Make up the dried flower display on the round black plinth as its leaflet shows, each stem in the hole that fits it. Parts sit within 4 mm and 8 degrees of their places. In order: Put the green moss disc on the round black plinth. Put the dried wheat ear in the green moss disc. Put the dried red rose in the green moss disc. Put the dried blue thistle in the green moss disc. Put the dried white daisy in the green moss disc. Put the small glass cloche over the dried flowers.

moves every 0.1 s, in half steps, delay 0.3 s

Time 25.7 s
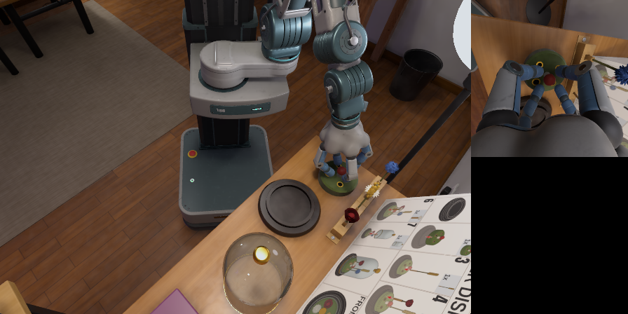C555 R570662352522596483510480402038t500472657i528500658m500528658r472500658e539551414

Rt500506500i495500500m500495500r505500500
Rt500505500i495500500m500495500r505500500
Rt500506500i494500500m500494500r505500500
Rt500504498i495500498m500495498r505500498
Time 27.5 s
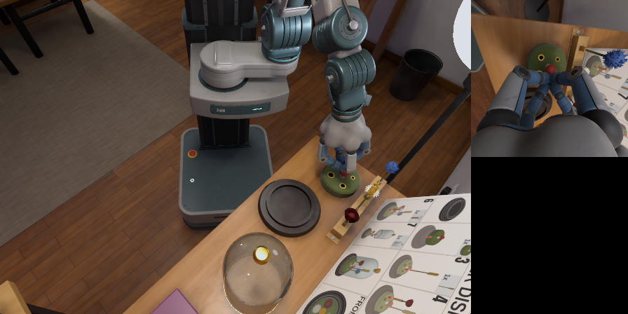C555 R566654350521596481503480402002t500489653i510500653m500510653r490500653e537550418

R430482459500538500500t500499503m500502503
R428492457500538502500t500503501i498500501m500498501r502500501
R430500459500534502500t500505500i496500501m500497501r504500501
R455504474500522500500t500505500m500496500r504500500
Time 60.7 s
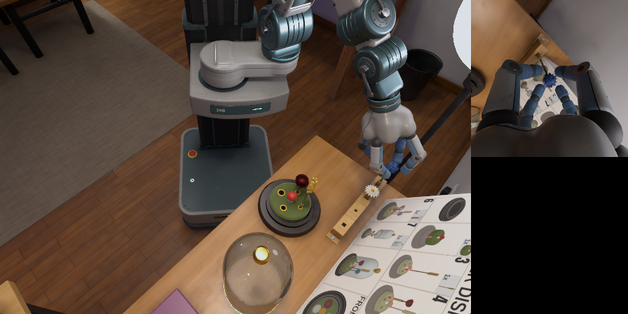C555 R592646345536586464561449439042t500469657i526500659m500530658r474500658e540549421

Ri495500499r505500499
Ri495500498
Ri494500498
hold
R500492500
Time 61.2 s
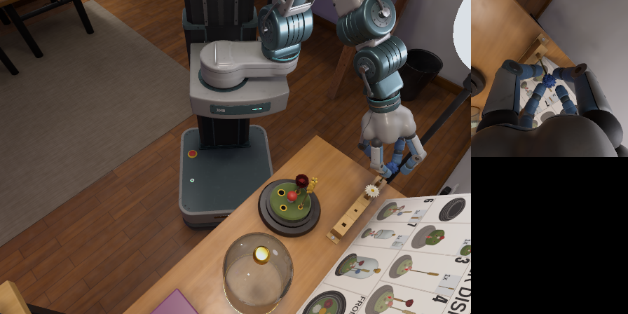C555 R592646345536586464561449439042t500469657i522500658m500530658r477500658e540549421

R500476500i495500498
R500464498
R500460500
R494458502
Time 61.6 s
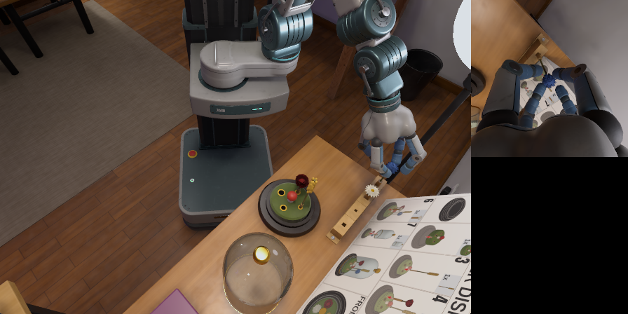C555 R592646345536586464561449439042t500469657i521500658m500530658r477500659e540549421

R486452501
R466448505
R440448509
R419450513
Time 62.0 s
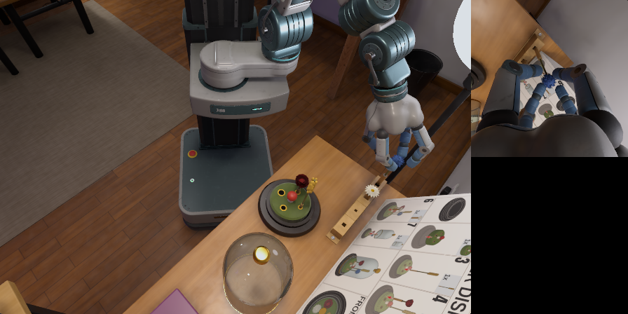C555 R592638345536586464561449439042t500469657i521500658m500530658r477500659e538548425

R407454510
R402462506
R398468504
R396472500
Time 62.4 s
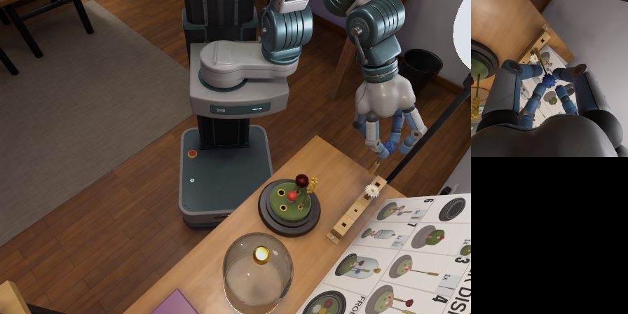C555 R581627347536586463561448439042t500469657i521500658m500530658r477500659e533548434

R394476494
R395480484e524494455
R397486476
R401496466
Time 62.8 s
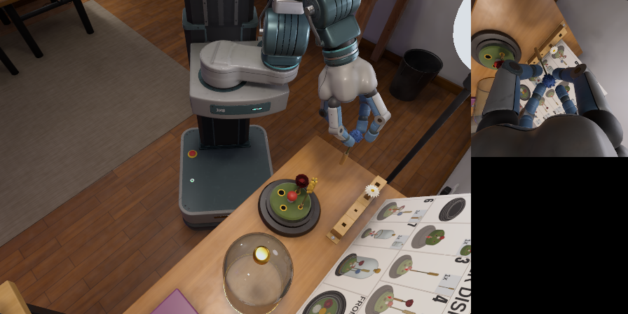C555 R560619348536586463561448440042t500469657i521500658m500530658r477500659e534550441

R410508448
R429524439
R453542436
R474554443
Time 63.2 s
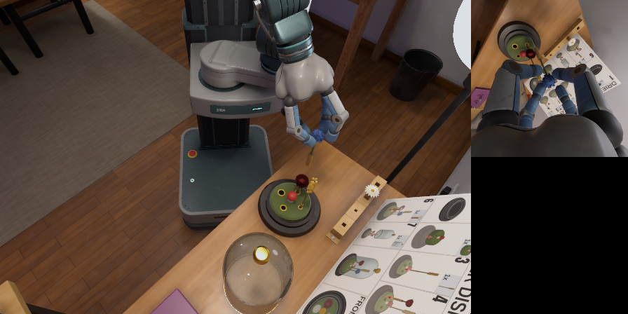C555 R539616344536586463561449440042t500469657i521500658m500530658r477500659e537549429

R494560456
R503554472
R505540484
R504524494
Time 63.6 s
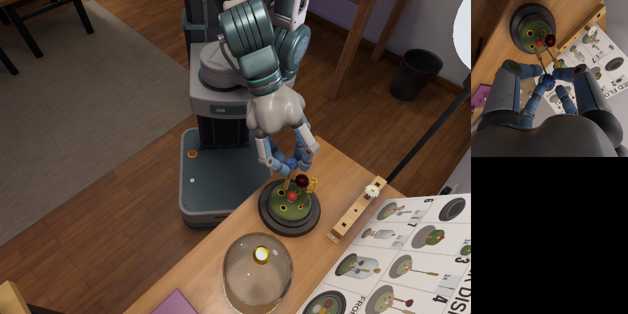C555 R528624331537586464561449439042t500469657i521500658m500530658r477500659e528548414

R504512498
hold
R502502500
hold
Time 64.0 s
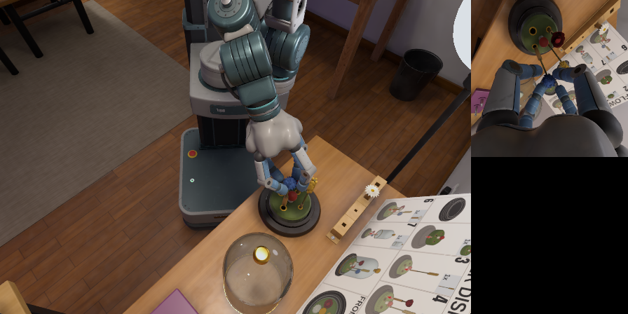C555 R528633327536586464561449439042t500469657i521500658m500530658r477500659e525548409

hold
hold
R500504500498500502500
R502510500496500504500
R502512502
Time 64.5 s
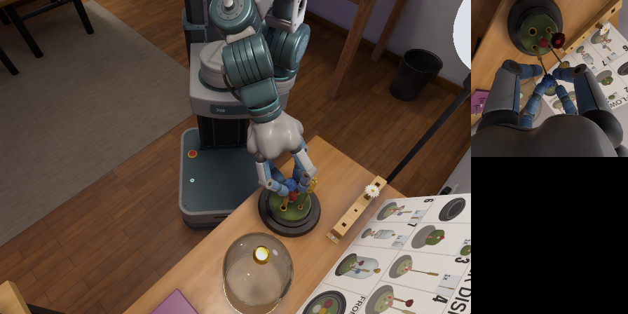C555 R529633327536586464561449439042t500469657i521500658m500530658r477500659e526548409

R502514502
R500520500500500502500
R502522500
R502522500
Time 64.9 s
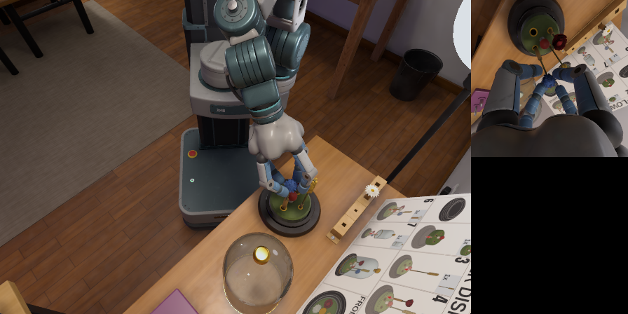C555 R529635327535586462562449440042t500469657i521500658m500530658r477500659e526548410

R502522502
R500516500
R500510500
R500504500
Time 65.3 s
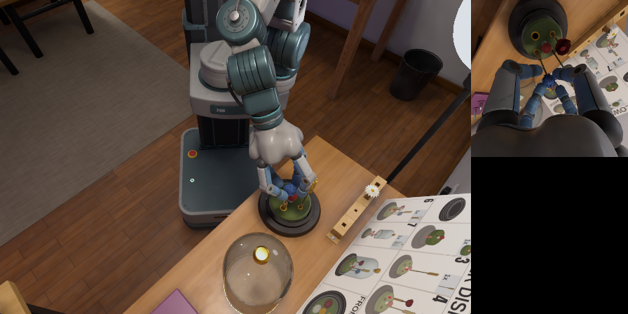C555 R529640327534586462562449440042t500469657i521500658m500530658r477500659e526548409

hold
hold
Ri503500500r497500500
hold
Ri503500500
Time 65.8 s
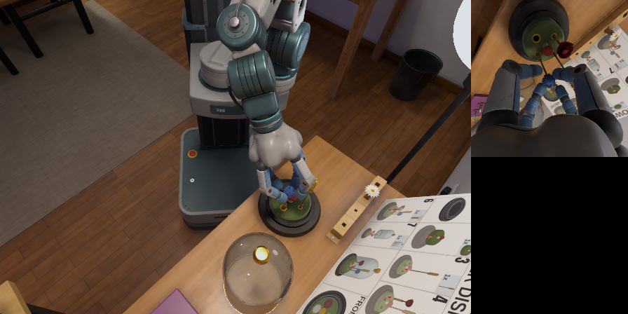C555 R529642327534586462562449440042t500469657i521500658m500530658r477500659e525548408

Ri503500499r497500499
Ri503500499r497500499
Ri503500499r497500499
Ri504500500r497500499
Ri505500500
